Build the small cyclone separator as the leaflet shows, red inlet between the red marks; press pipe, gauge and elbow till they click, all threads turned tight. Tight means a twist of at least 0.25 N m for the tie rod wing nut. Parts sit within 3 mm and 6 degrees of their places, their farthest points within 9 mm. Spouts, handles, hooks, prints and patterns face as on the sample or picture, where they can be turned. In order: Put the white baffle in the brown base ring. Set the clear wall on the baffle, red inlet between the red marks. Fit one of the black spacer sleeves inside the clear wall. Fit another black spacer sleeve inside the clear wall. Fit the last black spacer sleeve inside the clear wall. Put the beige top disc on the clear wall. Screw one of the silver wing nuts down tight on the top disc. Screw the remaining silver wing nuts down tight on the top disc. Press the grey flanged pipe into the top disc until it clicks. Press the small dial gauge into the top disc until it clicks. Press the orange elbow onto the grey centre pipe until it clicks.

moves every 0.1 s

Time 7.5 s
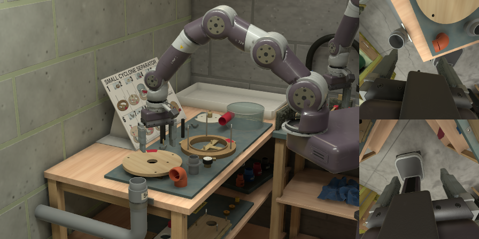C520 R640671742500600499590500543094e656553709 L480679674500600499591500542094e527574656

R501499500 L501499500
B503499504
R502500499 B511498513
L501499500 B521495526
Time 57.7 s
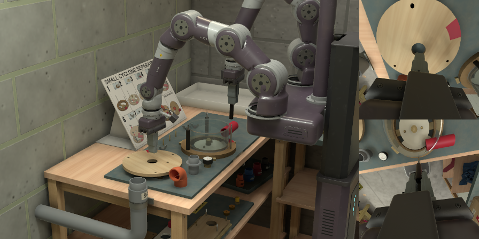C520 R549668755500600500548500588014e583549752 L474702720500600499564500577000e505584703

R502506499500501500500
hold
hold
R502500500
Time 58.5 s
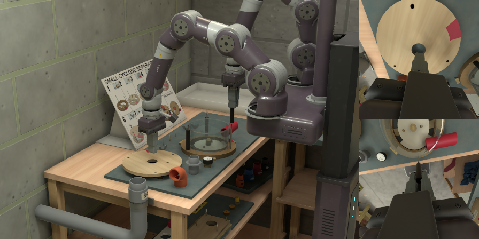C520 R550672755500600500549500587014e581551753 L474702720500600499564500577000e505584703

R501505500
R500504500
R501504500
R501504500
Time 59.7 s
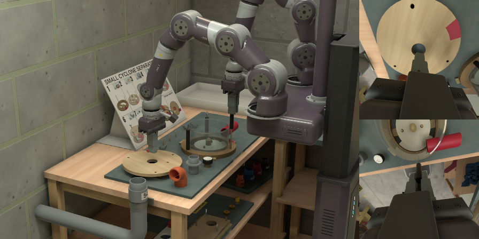C520 R550677755500600500549500587014e575554753 L474702720500600499564500577000e505584703

R501506500 L500506500
R501514500 L499514500
R501521500 L499519500
R501525500 L500521499
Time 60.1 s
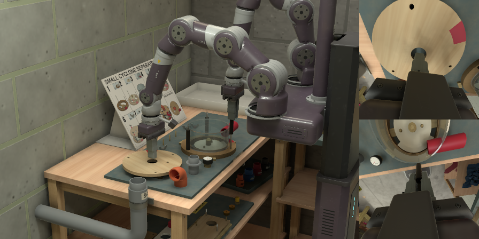C520 R550685755500600500549500587014e570558753 L474708720501600499564500577000e503589704

R502527500 L501517499
R501527500 L501510500500500501525
R501523500e487521501 L501505500e498504501
R501518500
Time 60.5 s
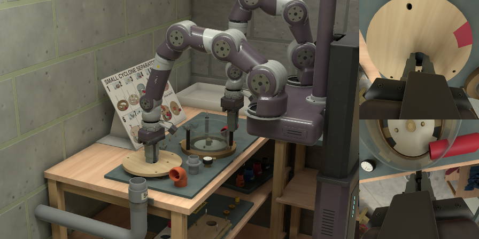C520 R550695755500600500549500587014e562568754 L474712720500600499564500577018e502593704

R501512500
R501508500
R501504500
hold
hold
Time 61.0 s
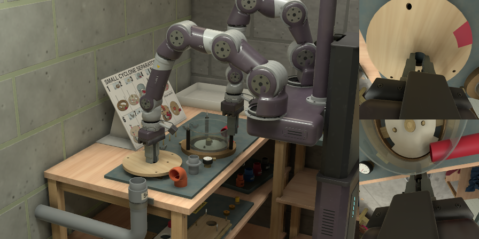C520 R550699755500600500549500587014e560571754 L474712720500600499564500577019e502593704

R501499500
hold
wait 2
R501500500500500500510
hold
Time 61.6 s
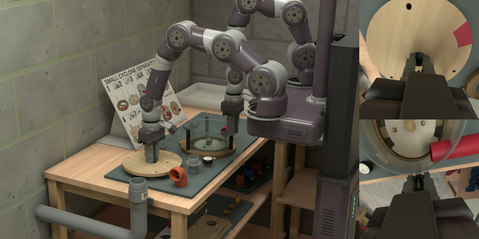C520 R550699755500600500549500587024e560571754 L474712720500600499564500577019e502593704

hold
hold
R500497500 L501499500
R500491499e508492499 L501492500
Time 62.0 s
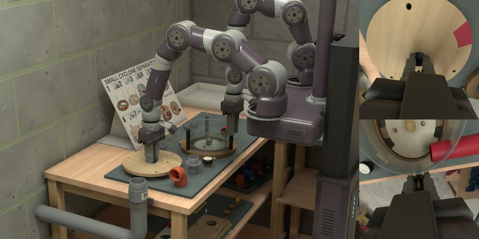C520 R550698755500600500549500587024e560571754 L474712720500600499564500577019e502593704

R501482499e517485499 L502481501500501500500
R503468500e528476499 L505466502500502500500
R504460504500499500500e532469501 L510457506500505500500e507482497
R506460513500497500500e530471506 L517454514500510500500e523466501
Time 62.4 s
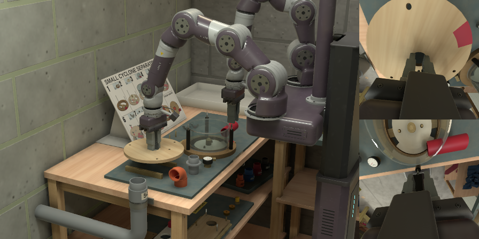C520 R550684756500600500548500588024e571561754 L476698722500600499568500573019e506583703

R508468526500495499500 L523456521500514500500
R510479540500493499500 L528459525500517500500
R512489548501492499500 L532466528500520500500
R513493551501491500500 L536475532500523500500
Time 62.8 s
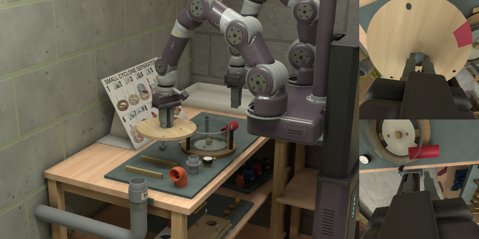C520 R555676773500600499538501592024e581554761 L488682733499600499585501552019e519569706

R514495552501491500500 L539485534500525499500
R515495552501491500500 L541493536500526499500
R514495552502491499500 L542497537500526499500
R514495551502491499500 L542498536500526500500
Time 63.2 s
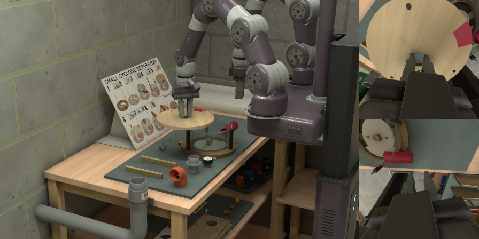C520 R561674795500600499525501597024e585554772 L506680748499600499599501517019e530567713

R514494551502491499500 L541499536501526500500
R514494551501491499500 L541499536501526499500
R514495551501490500500 L538500533500524499500
R513495550502491500500 L531504527500520500500
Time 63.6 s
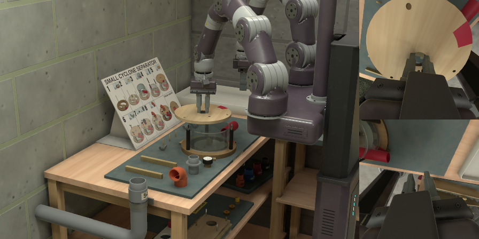C520 R567672817499600499512501599024e589556782 L522680762499600499598501481019e540569721

R512495546502492499500 L523507519501514500500
R511495539501493499500 L514509509501508499500
R508496530501494499500 L506508503
R506497519501496500500
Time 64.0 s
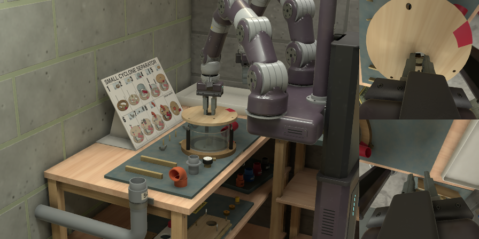C520 R570671831500600499503501600024e591559791 L527684767499600499596500471019e543572726

R504498510501498500500
R502499504
L501499499500501500500
hold
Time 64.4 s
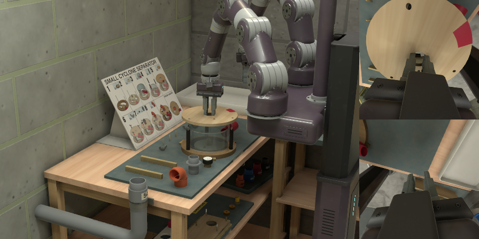C520 R571670834500600500501500600024e591560792 L528684767500600499595500470019e543572726

hold
L500498499
hold
R500499497
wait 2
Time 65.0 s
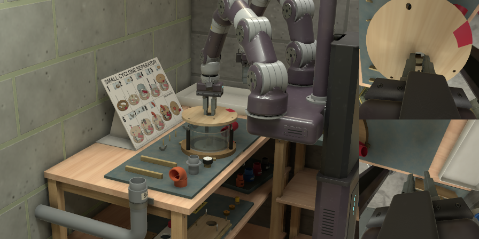C520 R571671834500600500501500600024e591560792 L527684767500600499595500470019e543572726

hold
L500502499500501500500
L500505499500502500500
L500506499
